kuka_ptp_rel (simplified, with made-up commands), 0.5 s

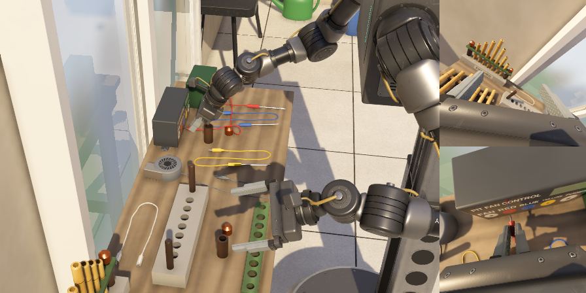R joints 21 20 -39 76 -16 -55 -124, 590 -227 47, 51 -1 -86, -2 -100 0, 11. L joints -38 27 46 137 -39 -22 -100, 370 478 354, 94 1 -34, 14 -92 35, 110. Torso joints 945. Base. Camera 288 1345 1221, 11 -78 -62, -99 -14 0

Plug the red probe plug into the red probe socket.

R: PTP_REL {A1 0.02, A2 -0.01, A3 0.01, A4 -0.08, A5 -0.01, A6 0.06, A7 -0.01}
R: GRIP(0.2)
L: PTP_REL {A1 0.03, A2 0.01, A3 -0.03, A4 0.04, A5 -0.01, A6 -0.07, A7 0.01}
